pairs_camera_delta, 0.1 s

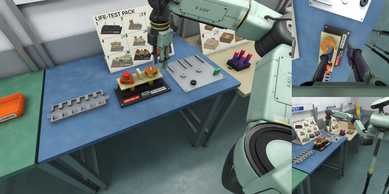R 57 -147 621, 5 67 74, 61 57 -55, 39. Base. Camera 517, -5 -67 -74

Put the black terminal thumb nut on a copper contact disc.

position x=+47 y=+5 z=+13 rotation rx=-0.5 ry=-2.7 rz=-3.6 | base forward=+0 left=+0 turn_left=+0.0
